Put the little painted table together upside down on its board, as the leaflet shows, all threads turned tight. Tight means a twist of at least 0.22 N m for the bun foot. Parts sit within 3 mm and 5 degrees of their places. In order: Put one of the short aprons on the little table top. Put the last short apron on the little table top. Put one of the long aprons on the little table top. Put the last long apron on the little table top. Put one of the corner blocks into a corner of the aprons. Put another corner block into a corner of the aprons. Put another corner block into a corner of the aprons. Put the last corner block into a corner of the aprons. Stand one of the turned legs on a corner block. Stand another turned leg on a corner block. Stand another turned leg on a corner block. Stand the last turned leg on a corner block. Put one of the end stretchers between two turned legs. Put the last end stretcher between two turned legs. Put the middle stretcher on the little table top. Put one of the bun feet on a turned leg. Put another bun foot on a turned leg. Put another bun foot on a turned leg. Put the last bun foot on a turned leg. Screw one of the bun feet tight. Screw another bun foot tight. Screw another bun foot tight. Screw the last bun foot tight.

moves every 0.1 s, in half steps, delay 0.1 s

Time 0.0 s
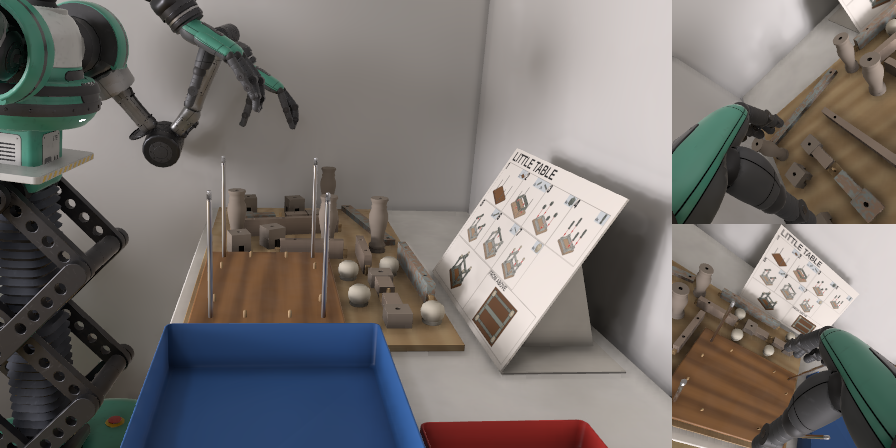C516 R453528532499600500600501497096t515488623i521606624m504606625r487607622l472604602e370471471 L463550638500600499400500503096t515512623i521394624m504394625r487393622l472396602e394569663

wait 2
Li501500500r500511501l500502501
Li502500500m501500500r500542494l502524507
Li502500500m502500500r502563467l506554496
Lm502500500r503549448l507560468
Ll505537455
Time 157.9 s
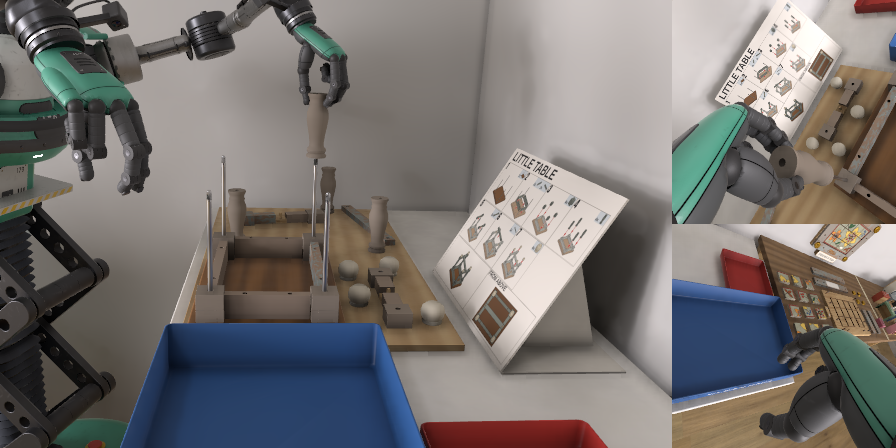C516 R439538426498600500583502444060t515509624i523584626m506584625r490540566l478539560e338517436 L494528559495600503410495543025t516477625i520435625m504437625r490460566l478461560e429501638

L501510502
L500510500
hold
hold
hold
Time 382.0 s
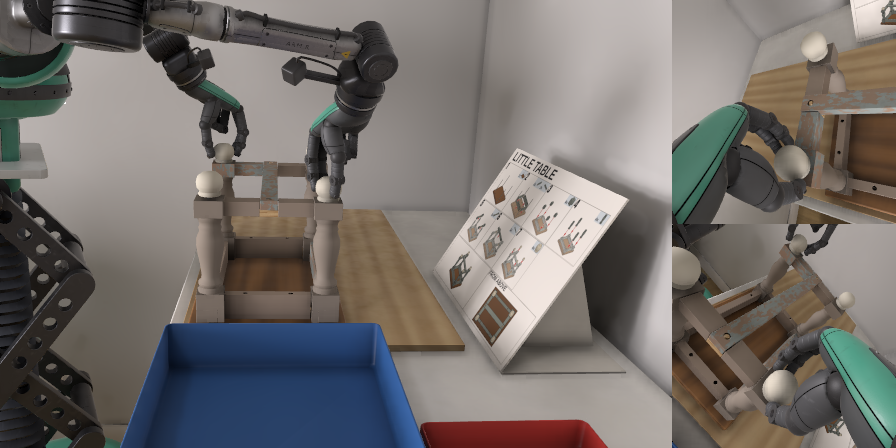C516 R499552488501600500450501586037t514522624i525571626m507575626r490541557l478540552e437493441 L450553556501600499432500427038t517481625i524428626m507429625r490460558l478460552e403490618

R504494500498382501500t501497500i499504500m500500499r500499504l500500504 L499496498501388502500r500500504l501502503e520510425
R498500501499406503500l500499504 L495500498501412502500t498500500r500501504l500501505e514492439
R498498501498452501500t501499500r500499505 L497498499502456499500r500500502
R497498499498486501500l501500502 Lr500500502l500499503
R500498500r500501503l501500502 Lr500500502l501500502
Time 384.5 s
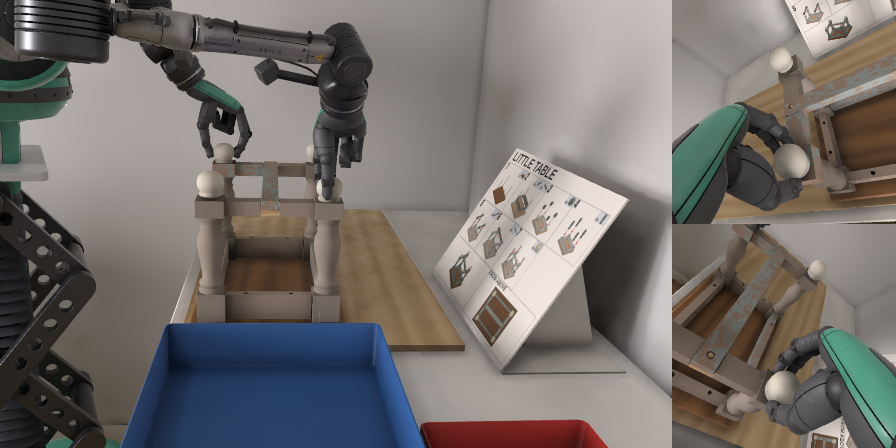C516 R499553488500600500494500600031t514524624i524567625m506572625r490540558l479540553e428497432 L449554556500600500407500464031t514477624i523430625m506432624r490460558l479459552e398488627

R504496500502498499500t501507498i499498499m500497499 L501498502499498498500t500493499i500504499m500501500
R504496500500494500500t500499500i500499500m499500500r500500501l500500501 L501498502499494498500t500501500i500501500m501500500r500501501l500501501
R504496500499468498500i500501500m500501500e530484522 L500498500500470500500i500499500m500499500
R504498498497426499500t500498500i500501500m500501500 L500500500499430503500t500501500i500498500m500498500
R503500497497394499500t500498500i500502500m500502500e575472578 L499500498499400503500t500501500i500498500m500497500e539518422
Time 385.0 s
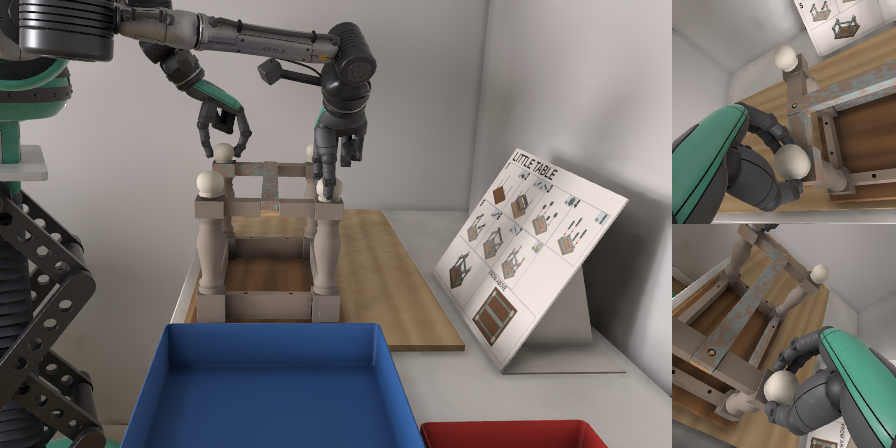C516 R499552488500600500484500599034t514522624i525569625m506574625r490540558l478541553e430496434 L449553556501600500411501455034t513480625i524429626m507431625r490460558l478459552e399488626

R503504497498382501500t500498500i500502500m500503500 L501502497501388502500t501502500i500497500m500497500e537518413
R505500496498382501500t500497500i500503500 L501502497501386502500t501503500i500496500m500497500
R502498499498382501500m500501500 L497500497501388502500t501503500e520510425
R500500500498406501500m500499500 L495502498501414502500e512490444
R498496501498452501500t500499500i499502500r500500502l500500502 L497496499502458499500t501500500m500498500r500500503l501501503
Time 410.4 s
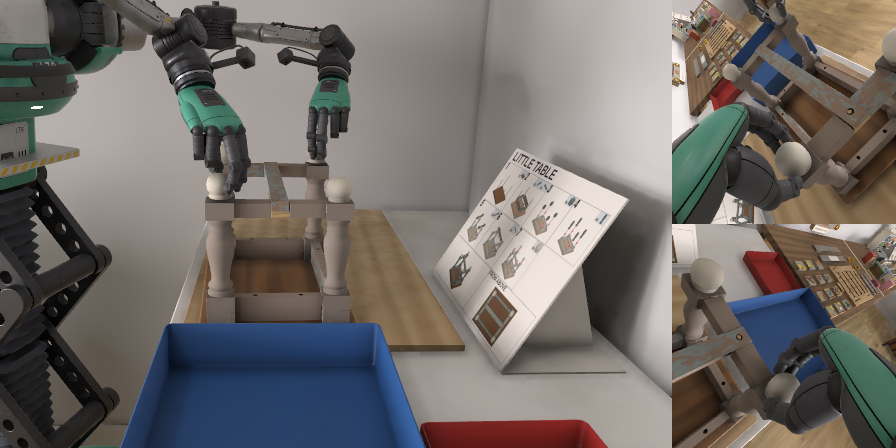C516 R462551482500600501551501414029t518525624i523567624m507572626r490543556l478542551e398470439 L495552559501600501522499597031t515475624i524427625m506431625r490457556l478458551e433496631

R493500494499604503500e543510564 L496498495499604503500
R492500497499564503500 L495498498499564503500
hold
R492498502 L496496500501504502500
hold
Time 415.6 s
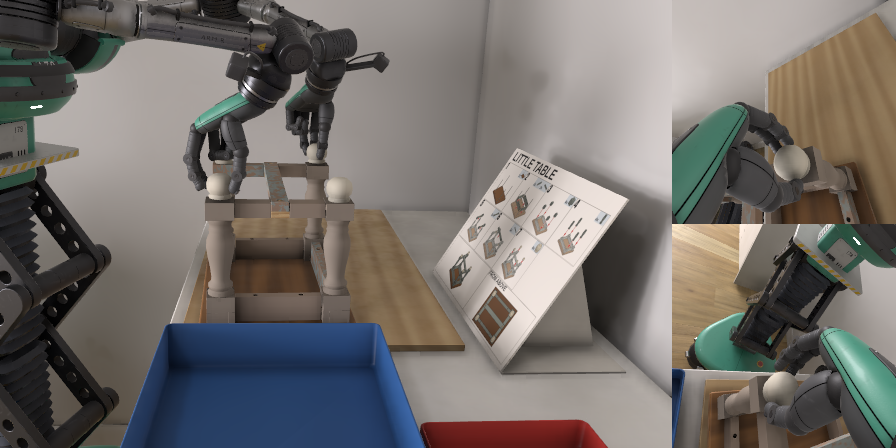C516 R459551481499600500408499539036t515520625i524572625m506572625r490540566l479539560e408494445 L493552559500600500538500407035t515480624i524429626m506430625r490460566l479461559e444483593

R500498500500536500500t501505499i499500500m500499499 L500498500500536500500t501488498i499505499m500504499r500500497l500500497
R500498500499564498500t501511498i499499499m500497498r500500498l500500498 L501498502500564500500t501486497i499507498m500505498l501500497e490472531
R499498503499594498500t501511498i499498499m500495498r500500497e448498431 L501498502500592500500r500500497
R497498503502610499500t501510498i500496499m500494498r500500497l501500497 L501498502499608498500i500508499m500505499r500500497l501499498
R497498503502614499500t501510498i500495499m500493498r500500497e422490421 L501498502499612498500t501486497m500506498l500500498e473470576
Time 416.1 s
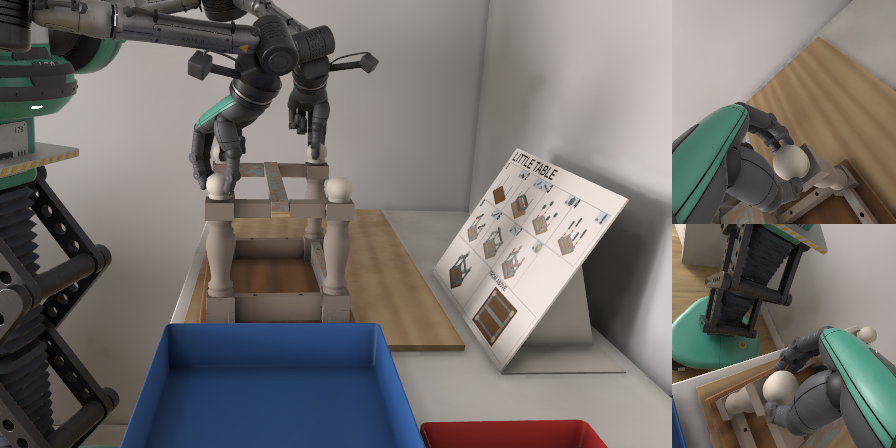C516 R459551482500600499435501576033t515522624i523570625m506572625r490540564l479539558e402494436 L493552559500600500492500400032t515478624i523429625m506431625r490460563l479461557e443478599

R500498504502614499500t501512498i499494499r500500497l501501497 L502498504499614498500i499509498r500500497l500500498
R500496504504614498500i499495499r500500497e420478440 L503498501499612498500m500506498l500500498e466506597
R502496504504608498500t501513497i499495499m499492498r500500497l500500498 L503498501499606498500t502486497i499508498r500499497l500499498
R503496505504598498500r500500497l500500498 L503496501499596498500
R503496505502590499500e461450487 L504496498500588500500t502487498i499507499m500505499r500499498l500499498e462528575
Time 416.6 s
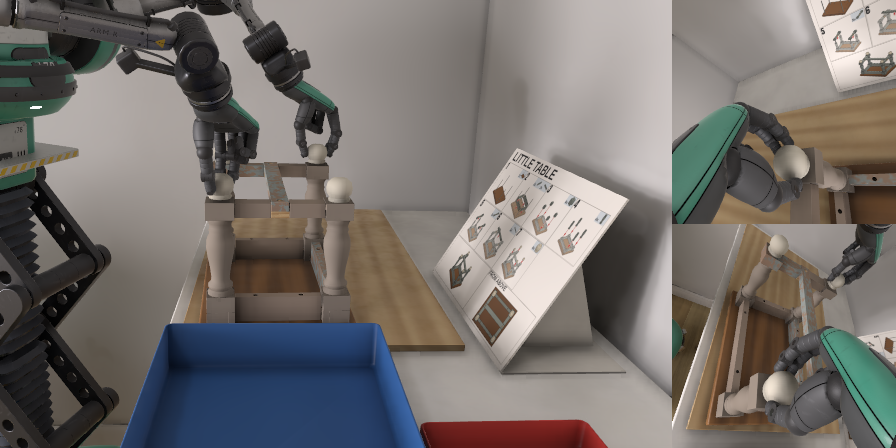C516 R459551482499600499532501595032t515523624i524569625m506571625r490540560l479540554e382490419 L494552560500600500411500455032t514478624i524430625m506431625r490460559l479460553e435477622

R502496504502582499500 L504496498500582500500t501488498m500504499r500499498
R502496504502574499500r500501499l500501499 L504498498499576498500t501490498i499506499l500499499
R502496504503572501500e498476505 L502498499499574498500m500503499r499499499l500499499
R502496504501576502500 L502498499499576498500t501488498r499498499
R503496503500578500500r499501499l500501499 L501498497500578500500
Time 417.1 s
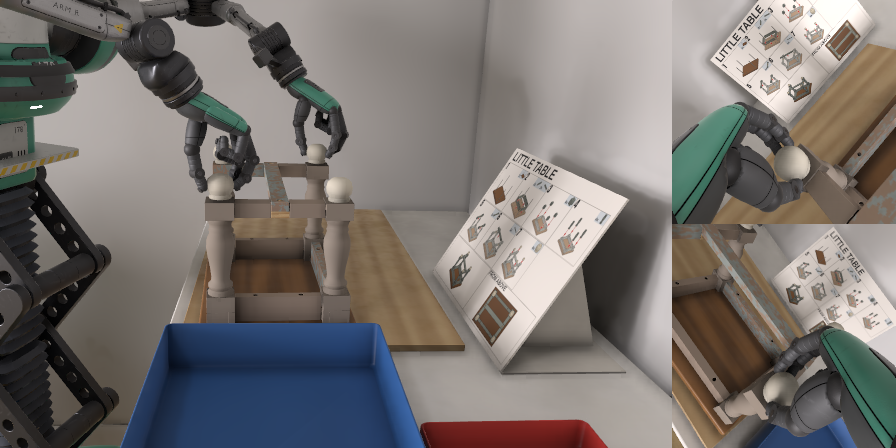C516 R460552483499600500588501548032t514522624i523568625m506571625r491540558l479541552e376480418 L494552560500600500404500528033t514479624i523430626m506431625r490458556l478459551e426483637

R503496503500580500500 L500498500500578500500t502486498m500504499
R503496501500580500500 L500498500500578500500t502485497i500507499
R504498500498580501500r500502499e551482538 L502496499499578498500i500507498m500505498e510536498
R504498498498584501500 L501496497499584498500i499508498e518556487
R504498498498594501500 L499498498497594499500t500485496
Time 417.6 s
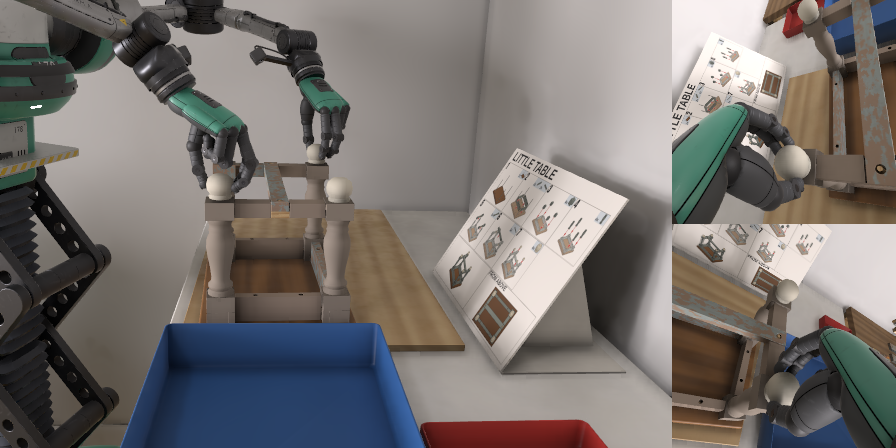C516 R460551483500600501598501479032t513523624i523568625m506571625r490542556l478542551e384477423 L495552559500600501445499583032t516478625i524430626m506432625r490457555l478458551e425489640

R503498497499604503500e571492568 L499498498498604501500
R502498495499612503500 L498496496500610500500
R502500495499616503500e566508575 L497498497500614500500
R500500496499616503500 L497498497500616500500
R498498496499602503500 L495498498500602500500
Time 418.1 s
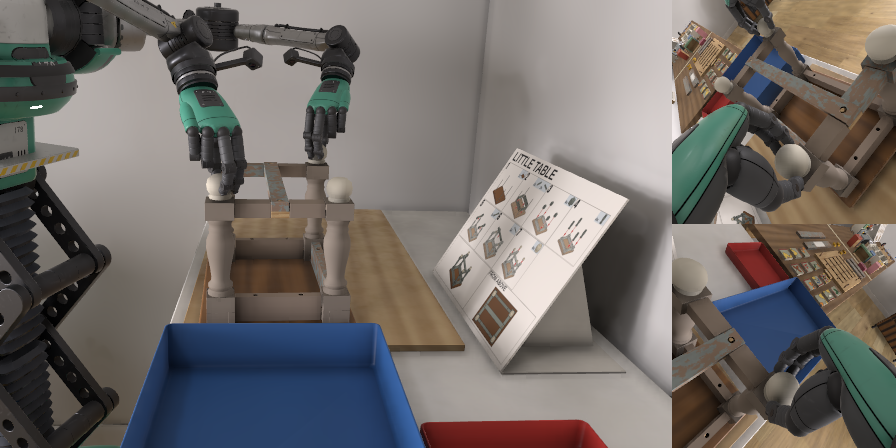C516 R461551482501600501540501408032t514523624i523568624m506571625r490543556l478542551e401476440 L495552559501600500534500594032t516477624i524429626m506431625r490457555l478458551e436497625

R497498497499560503500 L495496498503560501500t499487498i499510498
hold
R496498502499504503500 L496496502503504501500
Lt499490497i499507498m500504499
R498500501501500502500
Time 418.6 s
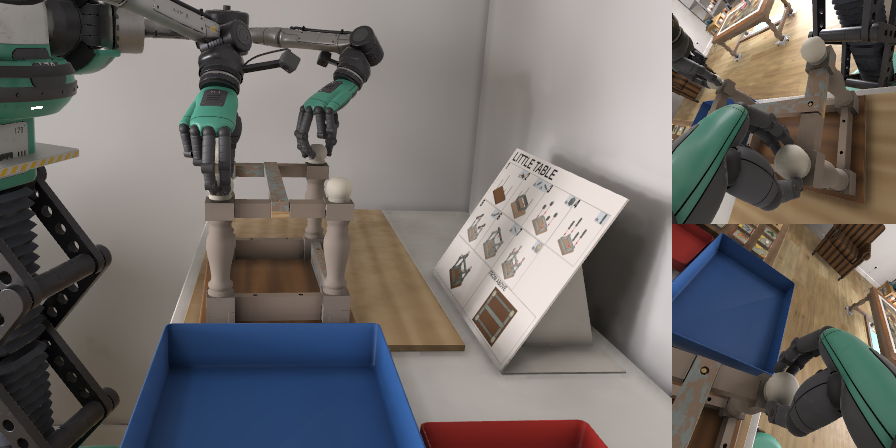C516 R461551482500600500494500400032t515523624i523568624m506571625r490543556l478542551e407479447 L494552558500600499573500568032t515478625i524429626m506431625r490457555l478458551e442499612

Lt500491498m500503499
hold
hold
R496498502 L501498502
hold
hold
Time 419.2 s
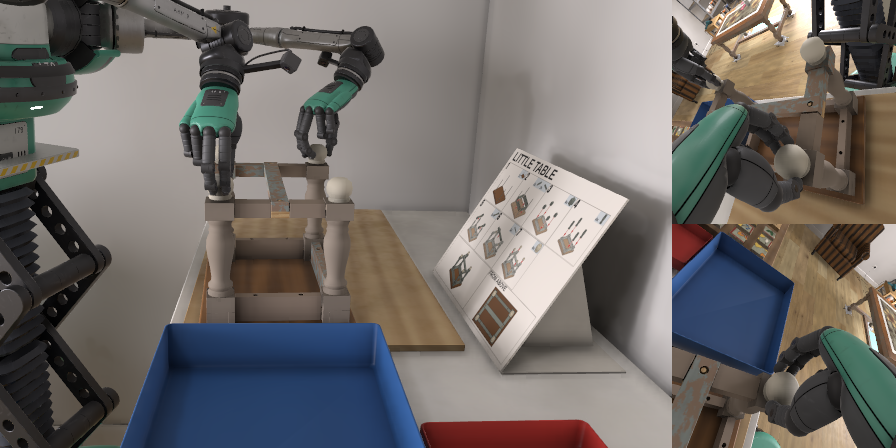C516 R461551482500600500494500400032t515523624i523568625m506571625r490543556l478542551e407480447 L494552558500600500573500568032t515477624i524429625m506431625r490457555l478458551e442499611

R496500502500496500500t500511498m500493498 L498496501502496499500m500504499
R496498502500486500500t500505499i500498500m500497499e493490494 L498496501502486499500t500496499i500503499m500502499e492490517
R496498502500446500500t500499500i500501500m500501500 L499496503500448500500t500501500i500499500m500499500
R497498503500406500500t499499500e459474449 L500496504500406500500
R495498504499386498500t499498500i500502500m500502500 L500498504500386500500t501502500i500498500m500498500
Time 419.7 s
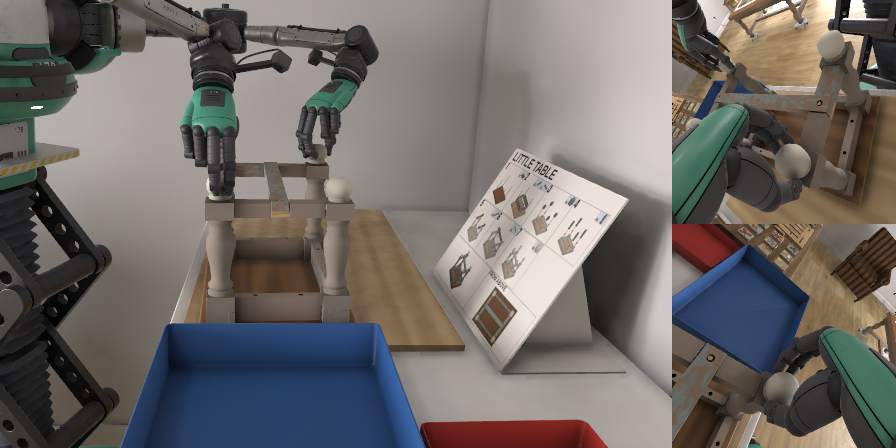C516 R461551482499600500521500402034t516521624i524569625m506572625r490543556l478542551e405478445 L495552559500600501553500585035t514478624i525427625m506430625r490457555l478458551e441498617

R494496505499382498500t499498500i500502500m500502500e435486426 L499498503499382498500t501502500i500498500m500498500e439484597
R495498504500390500500i500502500m500502500e432496428 L498498501497392499500t500503500i500497500m500497500
R497498503502402499500i500501500m500502500 L498498501497402499500
R498498501501408497500 L500500500498408501500i499499500m500497500r500502504l500502504
R498498501501414497500e441514452 L500500500498414501500l500501503
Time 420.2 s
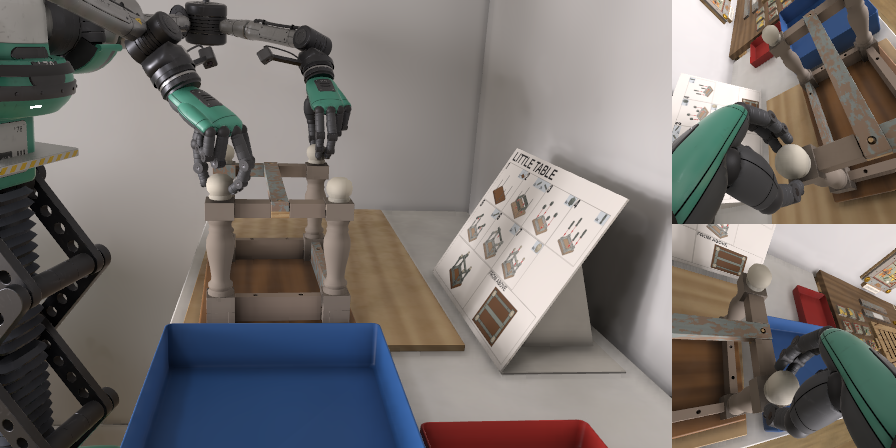C516 R460551483499600500593501462040t515519624i524572625m506576625r490543556l478542551e389476428 L495552559500600501459499591041t514481624i524424625m506426625r490457556l478458551e427494638

R497498499499416498500i500502500r500498503l500499501 L498500501500418500500t501501500r500502507l501502506
R497496499501420497500t500499500i500503500r500497504l500498505 L499500503500420500500r500500504l501500503
R499498498502424499500r500498506l500499504 L501498502500422500500r500500502l500500503
R499500498502426499500l500499503 L500498500500424500500r500500502l500500502
R503500497501426497500m501500500l500500502 L502500499500424500500
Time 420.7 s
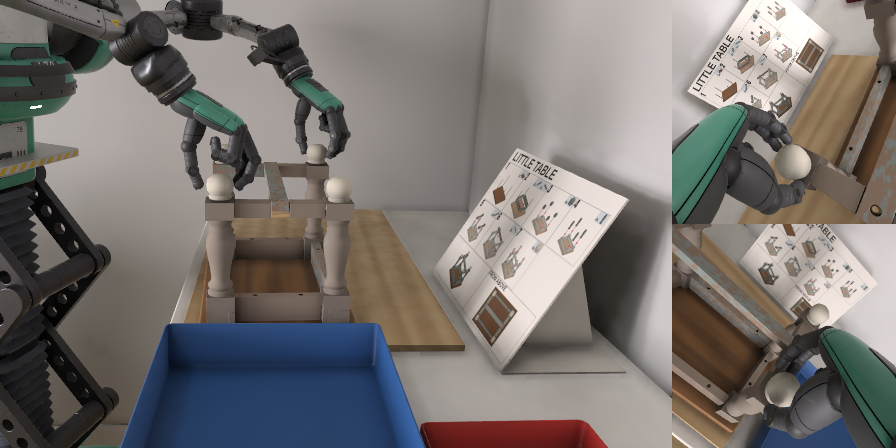C516 R459551483499600500594501535042t515518624i524575625m506576625r490540561l478540555e377479419 L494552560500600500409500541043t515482624i524424625m506424625r490459563l478460557e424491641

R502498495499428498500r500500502 L501500502500424500500r500500502
R500500496499428498500r500500502l501500502 L498500501500426500500r500500502l501500501e535486457
R498500496499424498500r500500502 L498500501500424500500
R498502496498412501500r500500502l501500502 L498500501501412502500r500501501
R499502498498402501500r500500502 L497500499501402502500
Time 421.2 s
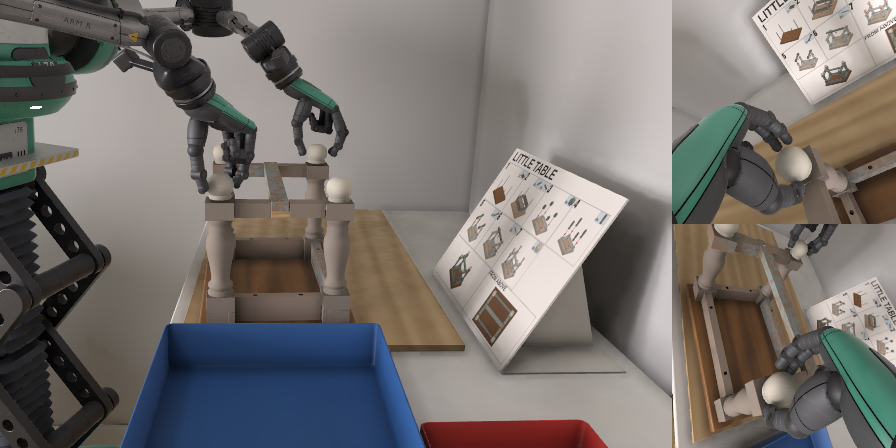C516 R459551482500600499550501587042t515518624i524575625m507576625r490540565l479540558e378487417 L494552560501600499404500473043t515483624i524424625m506424625r490459566l479460559e431489632

R499502498500392500500e568526542 L499502498502392504500e548496409
R499500498500384500500l500499501 L499502498502386504500
R501500497500382500500 L497502497502382504500e535492400
R501502497498380501500e579508580 L492504497500382504500t500499500e523474397
R501500497497380499500 L497500497502382504500e516462400
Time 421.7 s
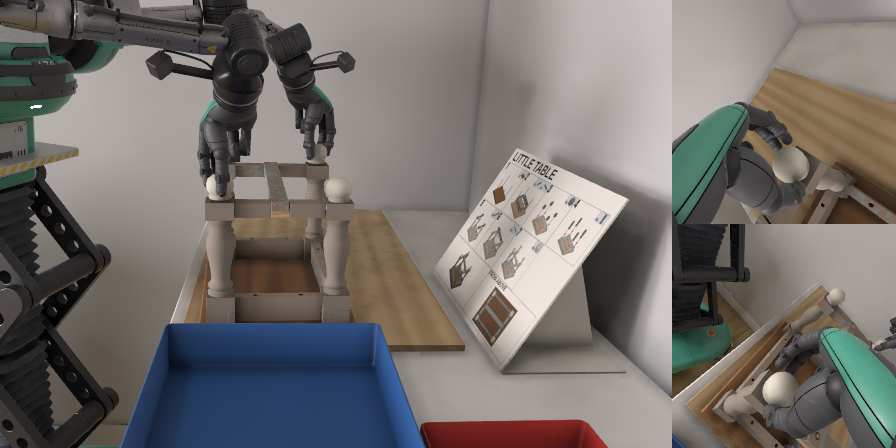C516 R459551482500600501452499588042t515518624i524575625m507576625r490540566l479539560e396494429 L494552560500600500472500404043t515483624i523424625m506424625r490460566l479460559e442488610

R501500497496384500500 L497498497501384502500
R499498498496420500500e531498552 L498494496500420500500e504490441
R500500500496466500500 L497502499499466503500
hold
hold
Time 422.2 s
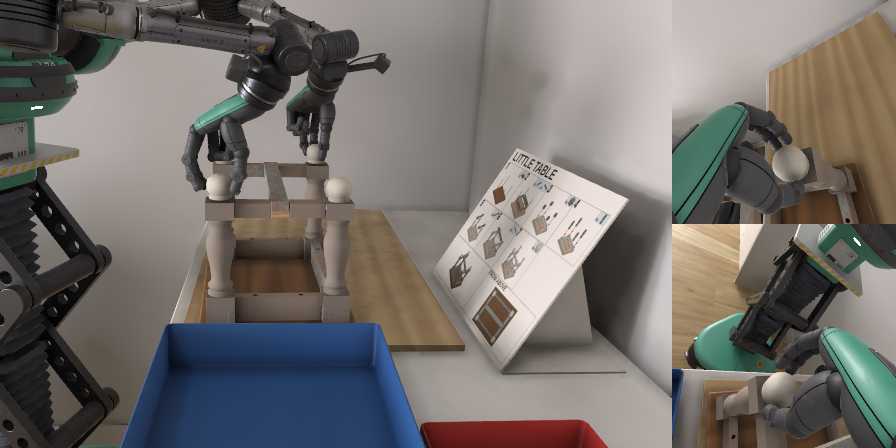C516 R459551482499600501407499537042t515518624i524575625m507576625r490540566l479539560e408495445 L494552559500600500540500408043t515482624i524424625m506424625r490460566l479460559e444484592

hold
R500500500500500500500
hold
L502502499
hold
L500500500
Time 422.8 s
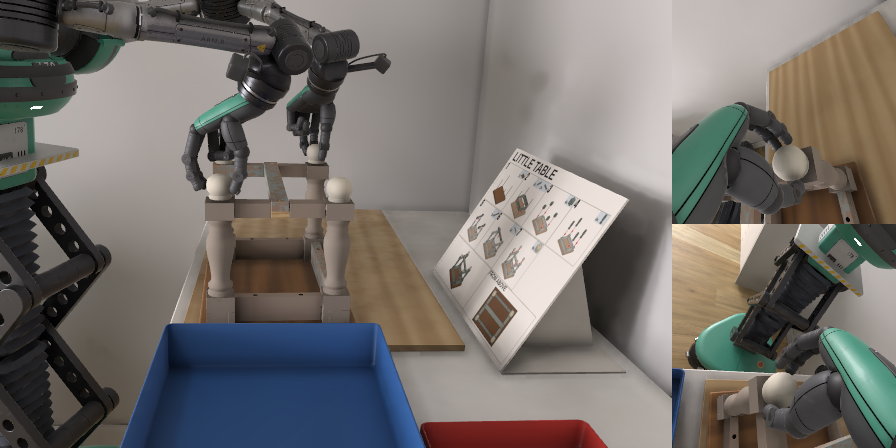C516 R459551482499600500407499537042t515518624i524575625m507576625r490540566l479539560e408494445 L494552559500600500539500408043t515482624i524424625m506424625r490460566l479460559e445484592

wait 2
Rt500504500i500497500m500495500 Lt500496500i500505500m500504500
R500500500500502500500i500496500 L500500500500502500500
R500500500500506500500t500504500m500495500 L500500500500506500500t500496500i500505500m500504500
R498498501500510500500t500499500i500497500m500495500 L498500501500512500500t500496500i500505500m500504500
R498498501500522500500i500497500m500499500 L498498501499522498500t500501500i500501500m500504500
